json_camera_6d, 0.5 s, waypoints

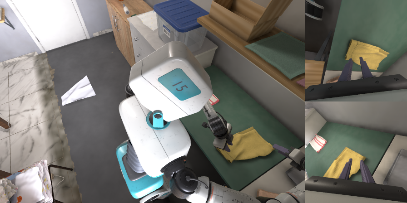R 685 259 910, -1 -9 100, 76 65 7, 32. L 422 251 927, 51 56 65, 47 -81 34, 29. Base. Camera 1452, -4 -58 -81
{"right": {"position": [0.685, 0.259, 0.910], "rotation": [0.654, -0.754, -0.066, 0.757, 0.650, 0.066], "gripper": 0.032}, "left": {"position": [0.422, 0.251, 0.927], "rotation": [-0.720, -0.133, 0.681, 0.471, -0.815, 0.339], "gripper": 0.029}, "base": [0.000, 0.000, 0.000]}

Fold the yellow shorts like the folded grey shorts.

{"right": {"position": [0.679, 0.256, 0.899], "rotation": [0.556, -0.831, 0.002, 0.831, 0.556, 0.011], "gripper": 0.036}, "left": {"position": [0.423, 0.231, 0.929], "rotation": [-0.854, 0.149, 0.498, 0.223, -0.760, 0.610], "gripper": 0.037}, "base": [0.000, 0.000, 0.000]}
